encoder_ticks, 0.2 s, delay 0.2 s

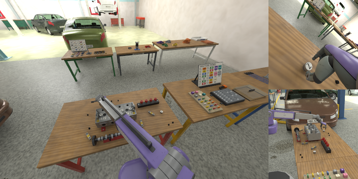R joints -27 77 278 -22 -45 38, 822 350 49, 0 0 -100, 100 0 0, 24, tips 15 18 122, 15 78 123, 6 36 87, -8 31 78, -18 32 71. Torso joints 697. Base. Camera 38 152 905, 72 -18 -67, -25 -97 0
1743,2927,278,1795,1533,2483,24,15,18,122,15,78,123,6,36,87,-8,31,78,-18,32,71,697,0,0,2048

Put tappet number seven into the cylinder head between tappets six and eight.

1743,2910,282,1783,1549,2497,9,15,27,122,15,64,122,6,36,87,-9,30,77,-17,33,71,697,0,0,2048
